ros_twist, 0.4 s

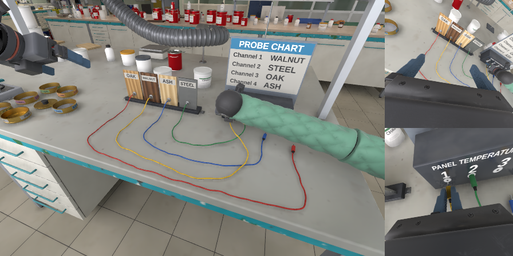R 833 79 953, 76 -2 -65, -2 -100 0, 11. L 511 508 1214, 81 2 -59, 18 -96 22, 110. Camera 143 32 1377, 77 25 -59, 31 -95 0

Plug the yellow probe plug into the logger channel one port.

right_twist: {linear: {x: 0.021, y: -0.001, z: 0.000}, angular: {x: 0.00, y: 0.00, z: 0.00}}
right_gripper: {position: 0.000}
left_twist: {linear: {x: 0.000, y: 0.000, z: 0.000}, angular: {x: 0.00, y: 0.00, z: 0.00}}
left_gripper: {position: 0.110}
